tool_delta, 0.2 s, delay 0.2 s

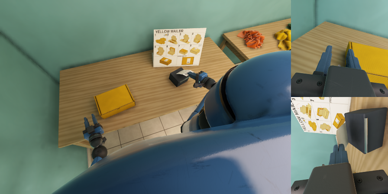R 321 674 554, -49 37 79, 20 93 -32, 0. L -338 692 229, -47 12 87, 88 -2 48, 35. Base. Camera 831, 0 88 48, 100 0 0

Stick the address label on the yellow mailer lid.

R500486489500500500499 L500500500500500500500 B500500500
